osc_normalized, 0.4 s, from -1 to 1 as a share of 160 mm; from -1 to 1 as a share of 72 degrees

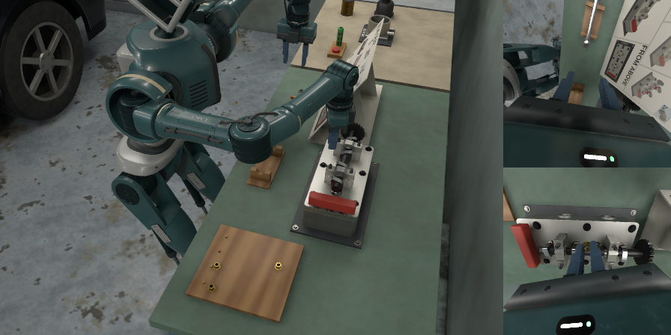R 495 -23 1011, -1 0 -100, -26 97 0, 12. L 314 254 1082, -1 0 -100, 100 0 -1, 47. Base. Camera 616 -1061 1823, -24 71 -66, 95 32 0

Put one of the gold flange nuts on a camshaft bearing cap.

[0.053, 0.312, -0.006, 0.003, 0.001, 0.220, 0.99, 0.000, 0.000, 0.000, 0.000, 0.000, 0.000, 0.15, 0.000, 0.000, 0.000]
